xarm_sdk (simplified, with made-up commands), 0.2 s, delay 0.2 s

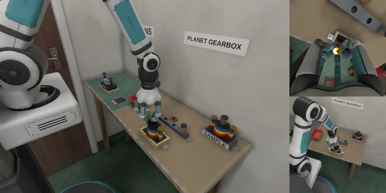R 430 -99 85, 0 0 -100, -44 -90 0, 27, tips 0 -22 146, 20 -7 146, 12 18 145, -13 17 146, -21 -7 146. Base. Camera 106 -549 511, 49 72 -50, 82 -57 -2
arm.set_servo_cartesian([430.3, -99.2, 85.2, 179.9, 0.2, -26.0])
arm.set_gripper_position(146)
arm.move_thumb(0.0, -21.7, 145.6)
arm.move_index(20.5, -6.8, 145.7)
arm.move_middle(12.1, 17.7, 145.5)
arm.move_ring(-13.3, 17.0, 145.6)
arm.move_little(-20.9, -7.3, 145.9)
base.move(0.0, 0.0, 0.0)

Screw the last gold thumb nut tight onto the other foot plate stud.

arm.set_servo_cartesian([430.1, -98.8, 85.3, 180.2, 0.1, 23.9])
arm.set_gripper_position(166)
arm.move_thumb(0.0, -23.2, 146.1)
arm.move_index(22.0, -6.8, 146.2)
arm.move_middle(13.7, 18.9, 146.5)
arm.move_ring(-13.8, 18.5, 146.1)
arm.move_little(-21.4, -7.6, 146.1)
base.move(-0.2, 0.1, 0.0)
